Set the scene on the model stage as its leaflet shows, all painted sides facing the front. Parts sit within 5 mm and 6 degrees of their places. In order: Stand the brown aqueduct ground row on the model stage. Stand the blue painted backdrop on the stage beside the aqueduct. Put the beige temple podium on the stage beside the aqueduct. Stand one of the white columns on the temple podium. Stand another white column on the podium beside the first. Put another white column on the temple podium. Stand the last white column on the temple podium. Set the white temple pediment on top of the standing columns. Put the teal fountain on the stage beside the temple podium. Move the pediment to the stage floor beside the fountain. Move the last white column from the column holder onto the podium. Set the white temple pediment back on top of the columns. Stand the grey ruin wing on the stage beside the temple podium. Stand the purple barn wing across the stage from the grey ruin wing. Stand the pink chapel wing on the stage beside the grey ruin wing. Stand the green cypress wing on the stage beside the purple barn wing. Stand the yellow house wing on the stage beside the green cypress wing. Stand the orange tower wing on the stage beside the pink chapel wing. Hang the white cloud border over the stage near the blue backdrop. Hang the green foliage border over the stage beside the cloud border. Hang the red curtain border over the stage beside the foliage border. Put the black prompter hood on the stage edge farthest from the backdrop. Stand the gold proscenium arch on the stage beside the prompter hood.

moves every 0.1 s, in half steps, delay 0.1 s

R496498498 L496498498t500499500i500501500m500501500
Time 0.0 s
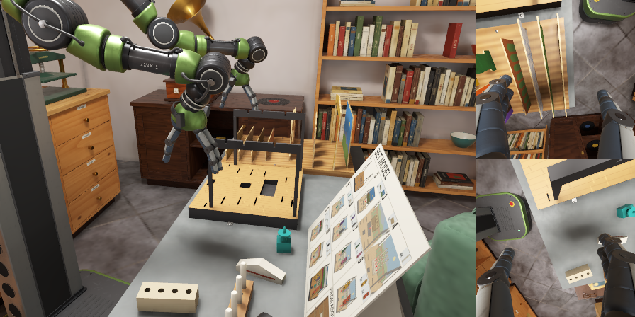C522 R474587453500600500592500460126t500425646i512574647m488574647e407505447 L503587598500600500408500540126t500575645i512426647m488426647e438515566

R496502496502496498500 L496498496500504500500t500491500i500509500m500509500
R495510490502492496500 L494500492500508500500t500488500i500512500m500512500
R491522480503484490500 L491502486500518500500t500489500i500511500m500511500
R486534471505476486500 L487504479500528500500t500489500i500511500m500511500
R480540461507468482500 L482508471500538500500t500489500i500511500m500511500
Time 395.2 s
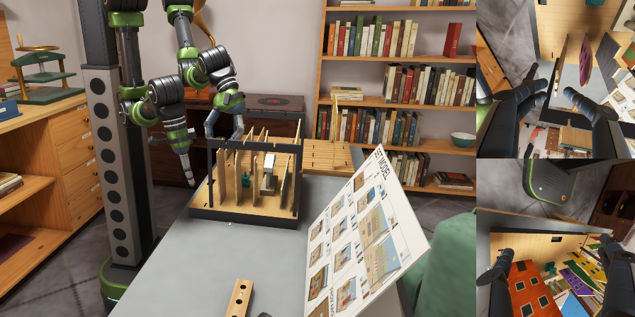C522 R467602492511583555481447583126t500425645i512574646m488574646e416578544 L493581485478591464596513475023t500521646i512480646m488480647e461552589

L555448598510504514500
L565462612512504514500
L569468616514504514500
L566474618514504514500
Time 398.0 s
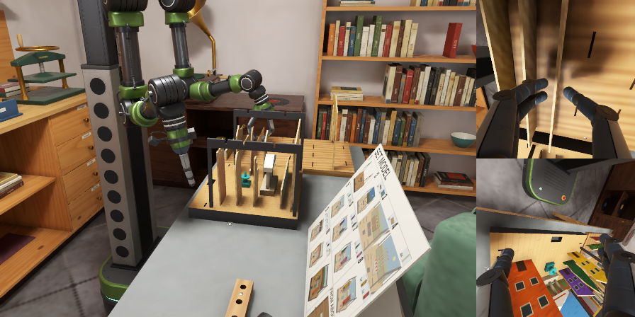C522 R467602492511583555481447583126t500425645i512574646m488574646e416578544 L525622601486599503597514479023t500521646i512480646m488480647e443578648

hold
hold
hold
hold
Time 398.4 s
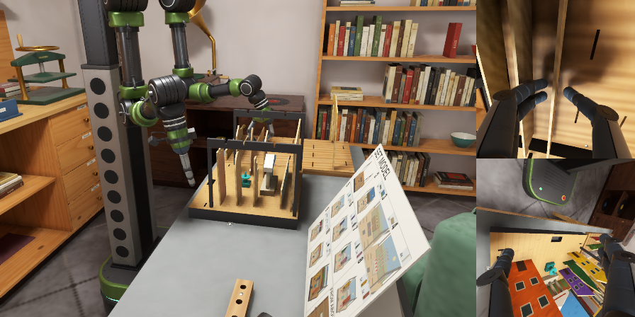C522 R467602492511583555481447583126t500425645i512574646m488574646e416578544 L525625601487599503597514479023t500521646i512480646m488480647e443578648

Lt500495500i500504500m500506500
hold
Lt500495500m500506500
Lt500495500i500504501m500506500
Lt500495500i500504501m500506500
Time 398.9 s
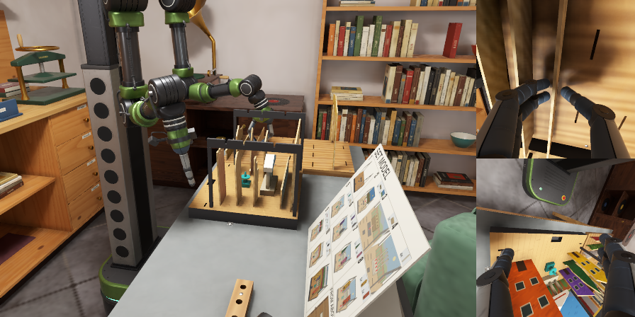C522 R467602492511583555481447583126t500425645i512574646m488574646e416578544 L525625601487599503597514479014t500516646i512484646m488486647e443578648

Lt500495500i500505500m500506500
Lt500495500i500506500m500506500
Lt500495500i500506500m500506500
Lt500499500i500506500m500501499
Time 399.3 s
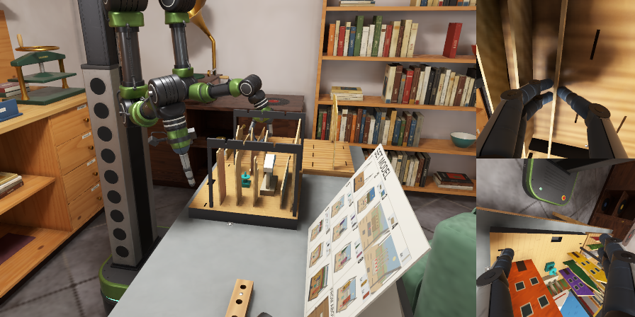C522 R467602492511583555481447583126t500425645i512574646m488574646e416578544 L525625601487599503597514479003t500510646i512489647m488492648e443578648

Lt500498499i500504499m500503498
Lt500488494i500508496m500511495
Lt500478488i500515492m500519491
Lt500471482i500521488m500524487
